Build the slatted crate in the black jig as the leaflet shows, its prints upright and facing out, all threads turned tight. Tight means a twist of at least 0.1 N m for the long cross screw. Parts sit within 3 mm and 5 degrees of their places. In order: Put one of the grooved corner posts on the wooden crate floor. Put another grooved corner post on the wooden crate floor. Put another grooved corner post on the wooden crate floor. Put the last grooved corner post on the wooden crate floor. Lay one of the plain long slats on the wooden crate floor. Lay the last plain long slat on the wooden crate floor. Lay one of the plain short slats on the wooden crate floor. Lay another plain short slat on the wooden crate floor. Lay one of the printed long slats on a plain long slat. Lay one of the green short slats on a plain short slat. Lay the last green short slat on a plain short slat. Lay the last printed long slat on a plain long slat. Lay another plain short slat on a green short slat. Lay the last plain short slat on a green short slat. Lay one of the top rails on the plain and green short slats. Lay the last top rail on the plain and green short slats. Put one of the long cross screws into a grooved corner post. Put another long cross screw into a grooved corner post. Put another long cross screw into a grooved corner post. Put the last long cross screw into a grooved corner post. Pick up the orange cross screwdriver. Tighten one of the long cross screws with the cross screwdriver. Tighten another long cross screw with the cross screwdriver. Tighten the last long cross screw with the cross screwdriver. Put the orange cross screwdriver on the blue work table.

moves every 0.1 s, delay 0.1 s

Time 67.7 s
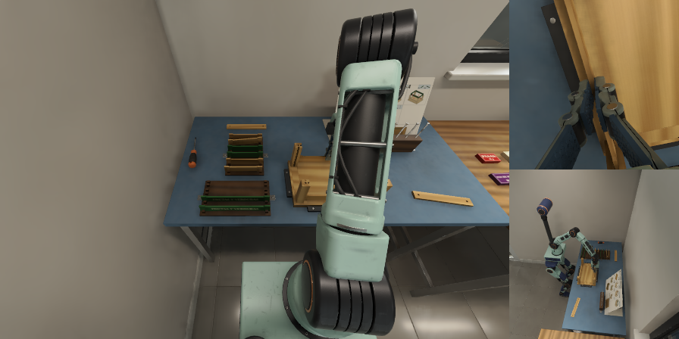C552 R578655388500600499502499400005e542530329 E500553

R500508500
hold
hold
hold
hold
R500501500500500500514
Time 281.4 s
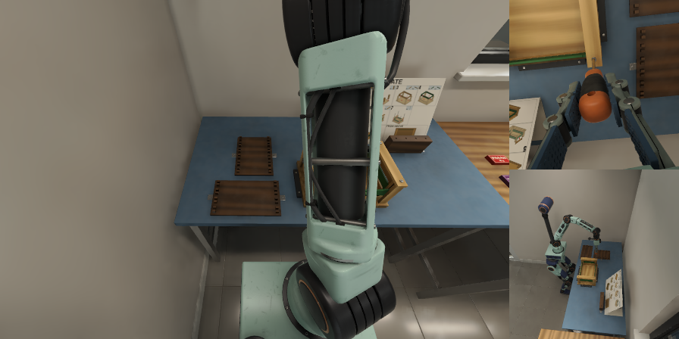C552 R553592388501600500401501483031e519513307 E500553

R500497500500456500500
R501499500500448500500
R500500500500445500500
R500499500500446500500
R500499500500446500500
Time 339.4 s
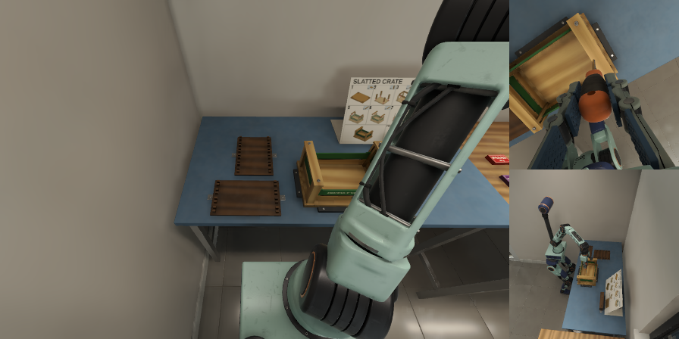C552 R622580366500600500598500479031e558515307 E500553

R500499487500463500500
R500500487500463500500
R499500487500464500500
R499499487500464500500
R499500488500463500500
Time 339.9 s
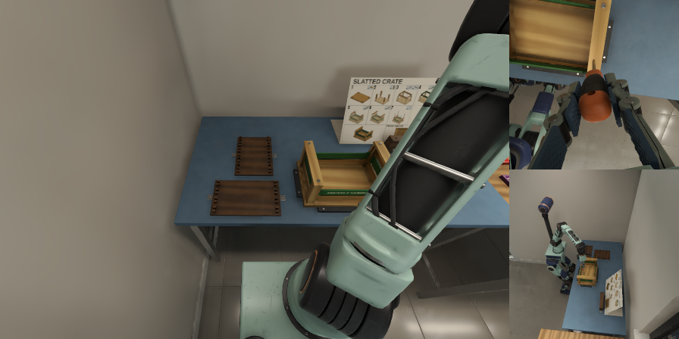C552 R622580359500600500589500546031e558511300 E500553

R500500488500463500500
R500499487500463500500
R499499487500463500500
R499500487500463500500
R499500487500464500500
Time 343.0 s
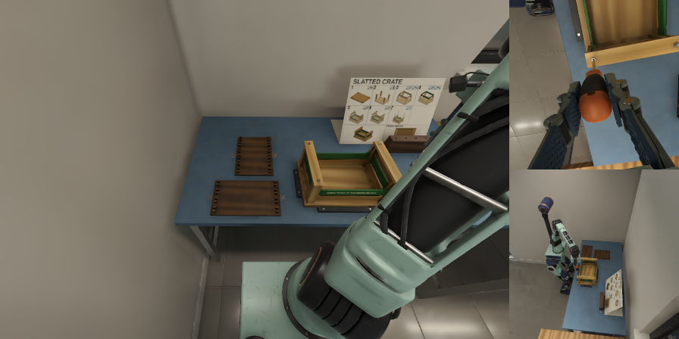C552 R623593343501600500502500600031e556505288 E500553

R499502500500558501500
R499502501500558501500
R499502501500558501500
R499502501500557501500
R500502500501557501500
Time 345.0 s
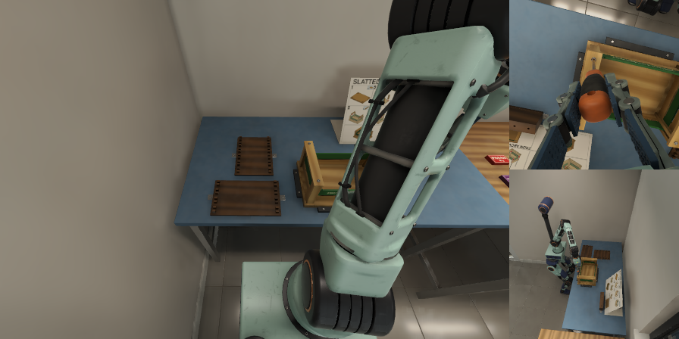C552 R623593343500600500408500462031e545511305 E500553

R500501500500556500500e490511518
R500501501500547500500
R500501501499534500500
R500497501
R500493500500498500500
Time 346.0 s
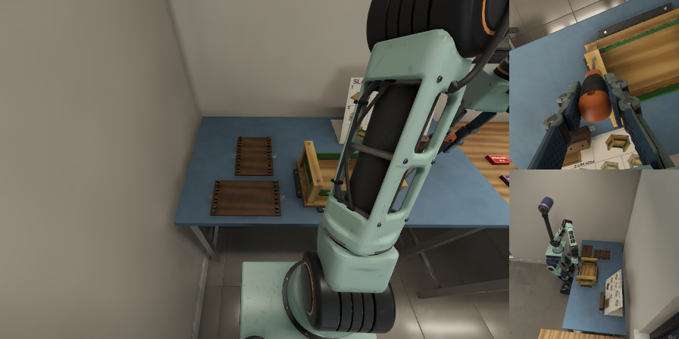C552 R623591343500600500400500500031e543512308 E500553

R500500500501445500500
R500500500500445500500
R500499499500445500500
R500499500500446500500
R500500500500447500500
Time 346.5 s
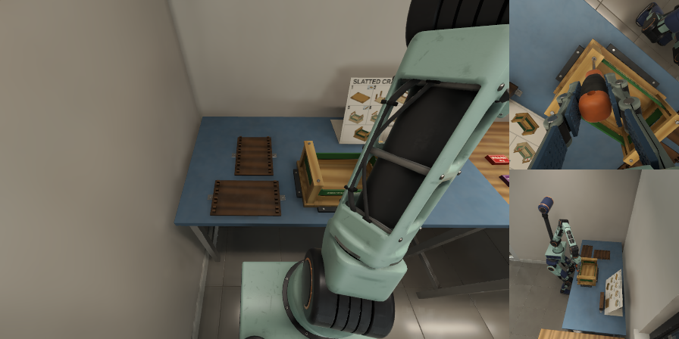C552 R623591343500600500448500414031e547508300 E500553

R500500500500446500500
R500500500500446500500
R500500500500446500500
R499500500500447500500e503499496
R500500500500446500500
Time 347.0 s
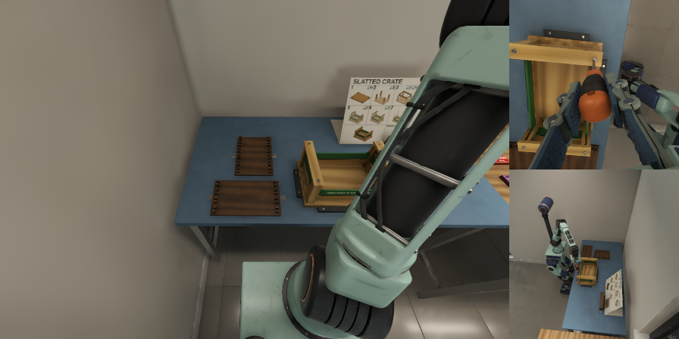C552 R623591343500600500545500411031e550507295 E500553

R500500500500445500500
R500499500500446500500
R500499500500446500500
R500500500500446500500
R500500500500446500500
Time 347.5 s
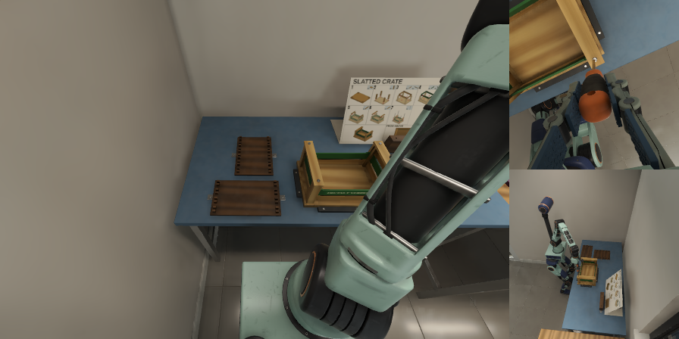C552 R623591343500600500600500492031e553506292 E500553

R500500500500446500500
R500500500500448500500
R500500500500456500500
R500499500500467500500
R500499500500482499500
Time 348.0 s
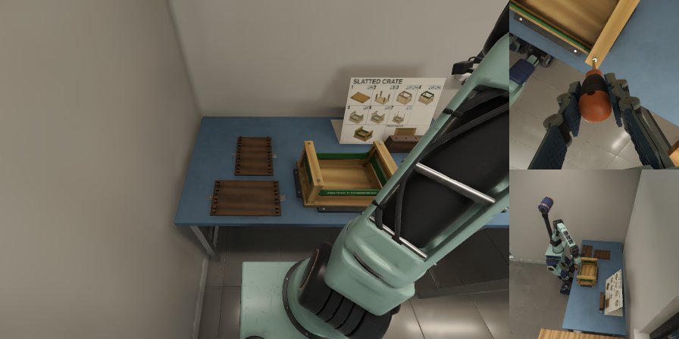C552 R623591343500600500564500577031e555506290 E500553

hold
R500500500500499500500
hold
hold
R501501500
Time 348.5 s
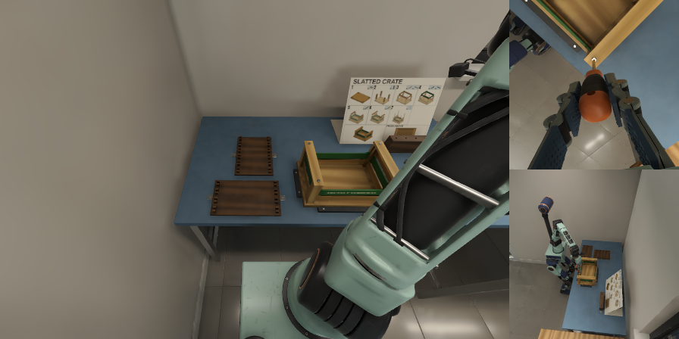C552 R623591343501600500551500586031e555506289 E500553

R501503500
R501505500
R500506500
R499504499
R499502500501504500500
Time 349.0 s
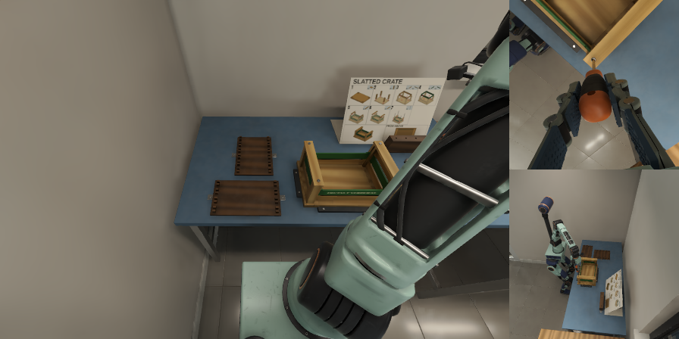C552 R623593343501600500551500586031e556506290 E500553

R499502500500523500500
R499502501500544501500
R499502501500554501500
R499502500500555501500
R499502500500556501500
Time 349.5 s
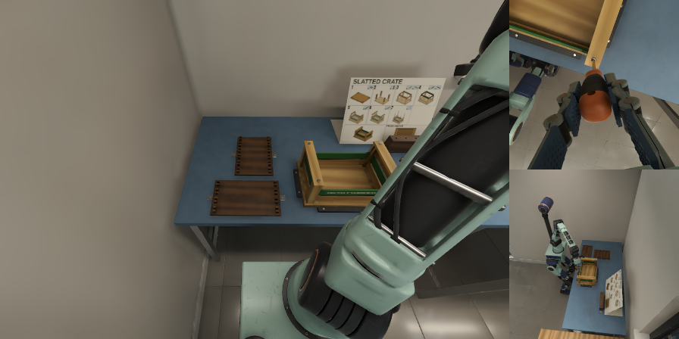C552 R623593343501600500588499547031e554506291 E500553

R499502501500556501500
R499502501501555500500e494502509
R499502501501556500500
R500502501501556500500
R500502501501557501500
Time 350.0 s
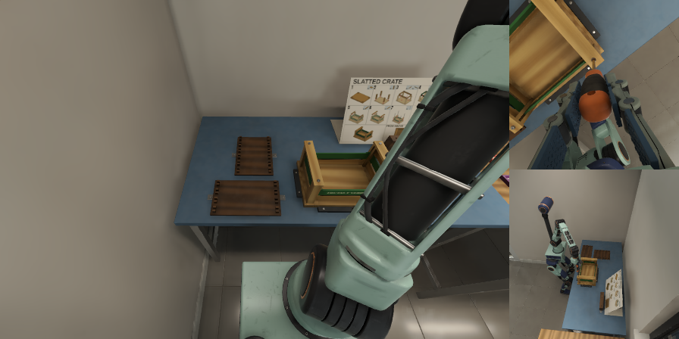C552 R623593343501600500586499449031e552507294 E500553

R500502501501556500500
R500502502500557500500
R500502501500557500500
R500502501501556500500
R500502501501556499500
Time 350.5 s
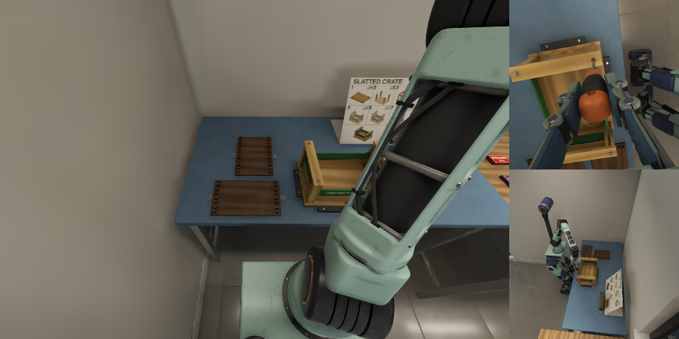C552 R623593343500600499498499400031e549508299 E500553

R500502501500557499500e491505514
R501502501500556500500
R500502501500556499500
R500502501500556499500
R500502501500556499500
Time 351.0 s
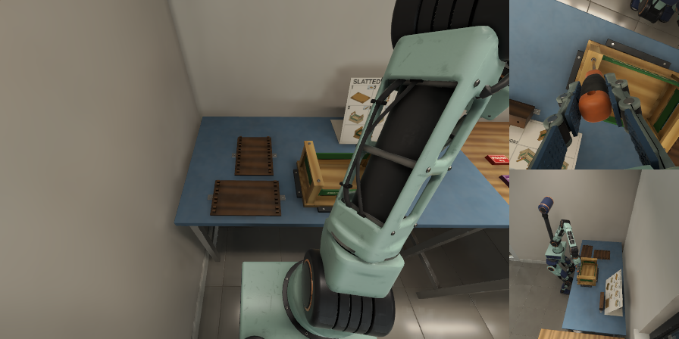C552 R623593343500600500413500451031e545511305 E500553

R501502501500557500500
R501502501500554500500e490511519
R500502501500546499500
R499501501499534499500
R500497501
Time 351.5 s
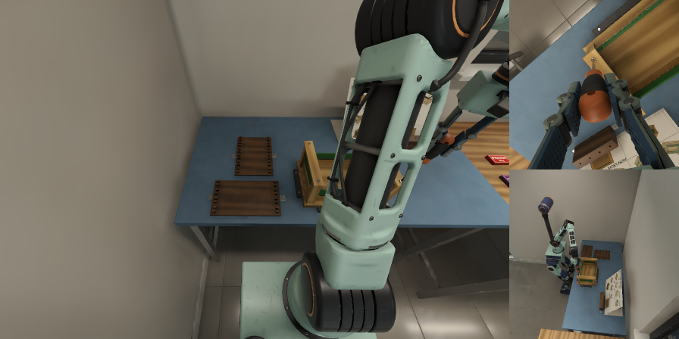C552 R623593343500600500411500545031e541515313 E500553

R501493500500498500500
R500494500500475500500
R500498499500456500500
R500500500500448500500
R500499500500445500500
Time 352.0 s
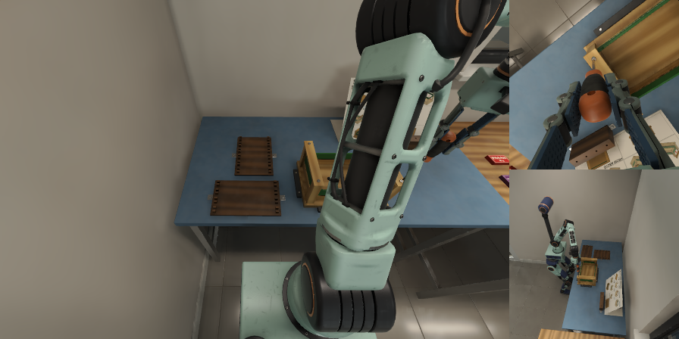C552 R623592343500600500403500526031e542514311 E500553

R500499500501446500500
R500500500501447500500
R500500500500447500500
R499499500500446500500
R499500500500445500500
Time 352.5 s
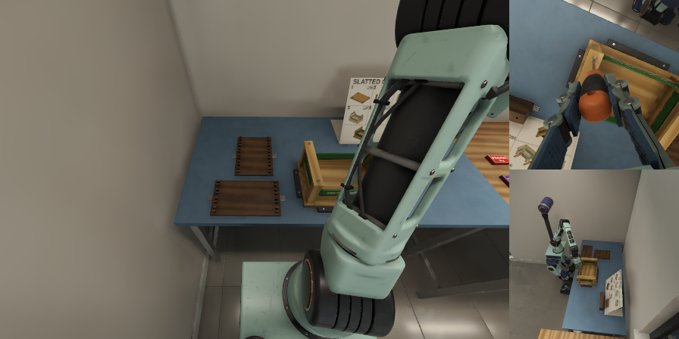C552 R623591343500600500427500432031e546509302 E500553

R500500500500445500500
R500500500500446500500
R500499500500446500500
R500500500500446500500e503499494
R500500500500447500500
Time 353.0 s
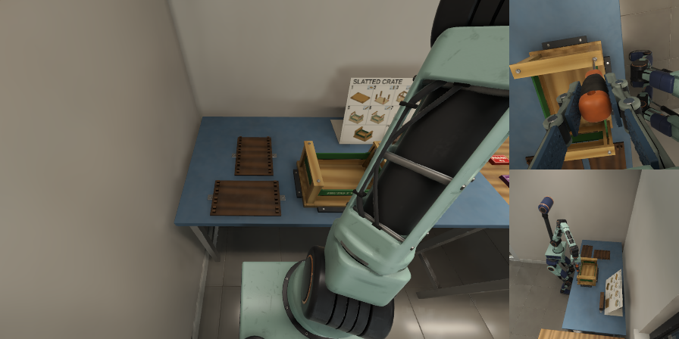C552 R623591343500600500521500402031e550507296 E500553

R500500500500446500500
R500499499500446500500
R500500500500446500500
R500500500500445500500
R500500500500445500500
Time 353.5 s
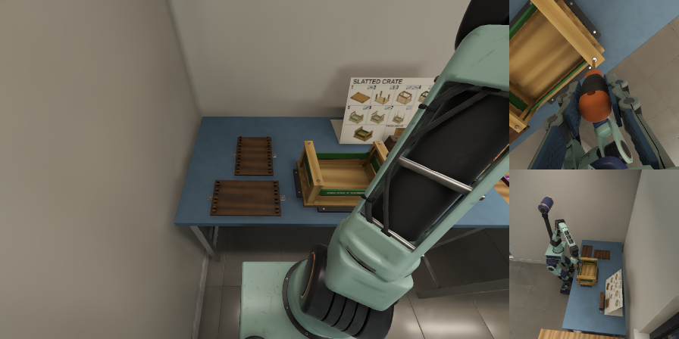C552 R623591343500600500594500466031e552506293 E500553

R500499500500446500500
R500500500500445500500
R500500500500447500500
R500500500500455500500
R500500500500467500500
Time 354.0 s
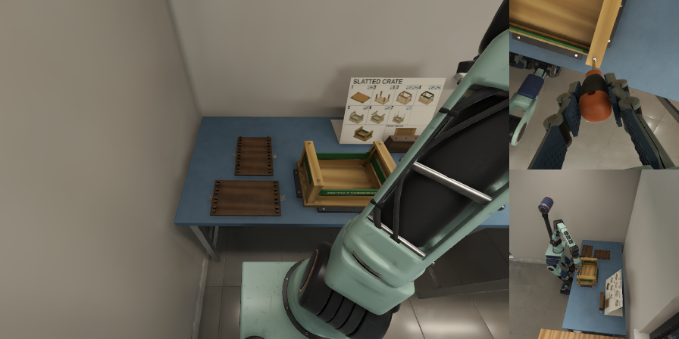C552 R623591343500600500578500562031e555506290 E500553

R500500500500482500500
R500499500501494500500
hold
hold
R501501500
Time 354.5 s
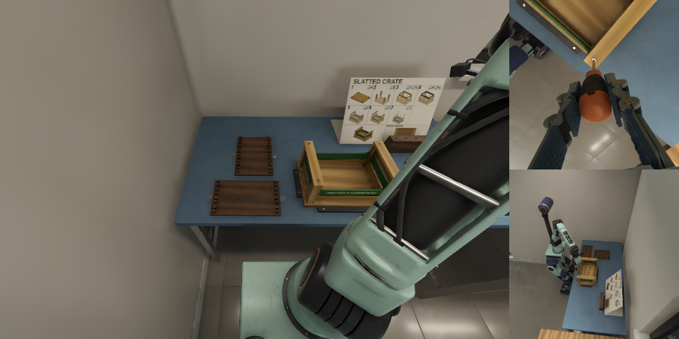C552 R623591343500600500555499583031e555505289 E500553

R501503501
R501505501
R500506500499504500500
R499505499499523500500
R499505499500543500500
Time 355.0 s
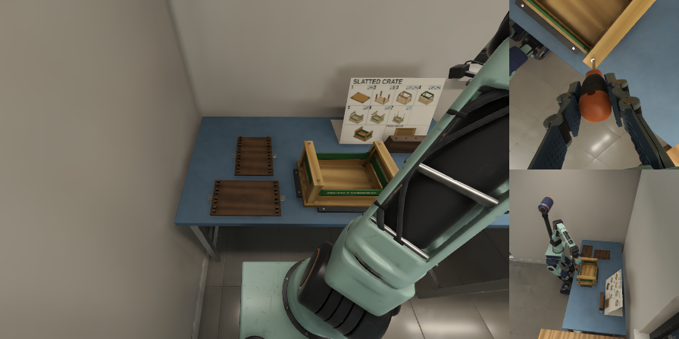C552 R623592344500600500557500582031e556506290 E500553

R499505500499553500500
R500505500499556501500e495503511
R500505501499556501500
R499505500500556501500
R499505501500556501500
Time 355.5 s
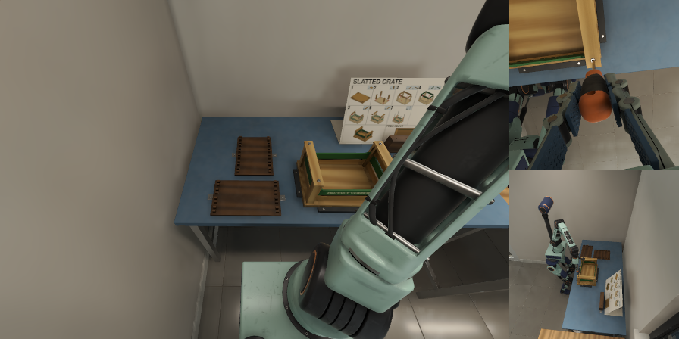C552 R624592343501600500600499504031e553506293 E500553

R499505501500556501500
R499505502500556501500
R499505501501555500500
R499505501501556500500
R500505502501556500500
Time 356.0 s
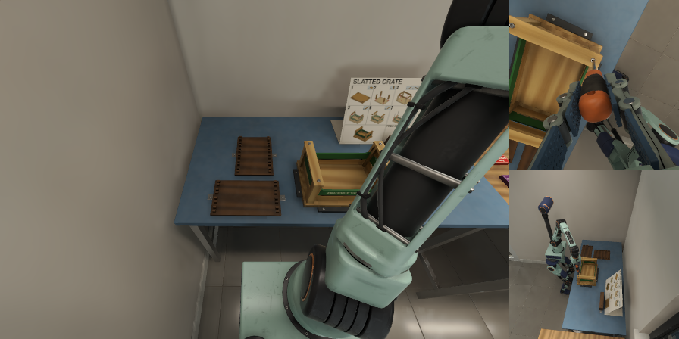C552 R623592343501600499555499416031e551507296 E500553

R500505502501556500500
R500505502501556500500e492504512
R500505502502556500500
R500505502501557499500
R500505502501555499500
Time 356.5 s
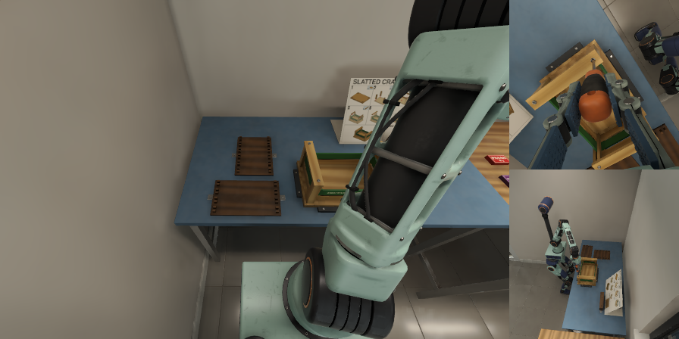C552 R623592343500600499455499410031e548509302 E500553

R501505502501555499500
R501505502501556499500
R501505502500556499500
R501505502500556498500e488510518
R501505501500554498500e488511518
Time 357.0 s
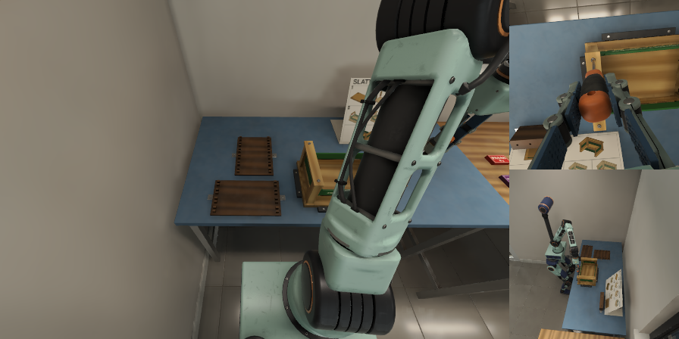C552 R623593343499600500400499492031e544513309 E500553

R501504501500546498500e490510515
R501504501500534499500
R501500501
R500494500500498499500
R500494500500475500500
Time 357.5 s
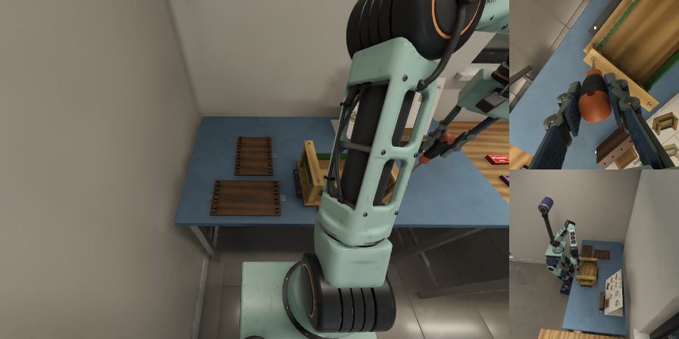C553 R623593343500600500419500558031e540517315 E500553

R499497500500456500500
R500499500500448500500
R500500500500445500500
R501500500500446500500
R500500500500446500500
